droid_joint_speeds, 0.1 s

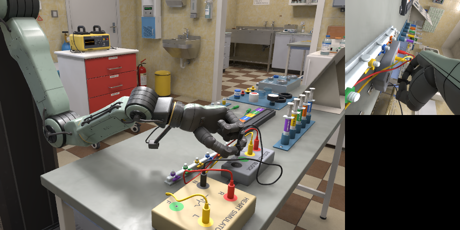R joints -12 18 101 35 -53 -101, 752 229 74, 91 3 -42, 2 99 11, 0, tips 23 46 127, 25 71 129, 8 54 76, -13 52 68. Torso joints 498. Base. Camera 1053 -318 375, -66 68 -33, 72 70 1

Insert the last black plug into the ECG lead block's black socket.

[0.00, 0.00, 0.01, 0.00, 0.00, 0.00, 1.00, 0.000, 0.000, 0.000, 0.000, 0.000, 0.000, 0.000, 0.000, 0.000, 0.000, 0.000, 0.000, 0.000, 0.000, 0.000, 0.00]
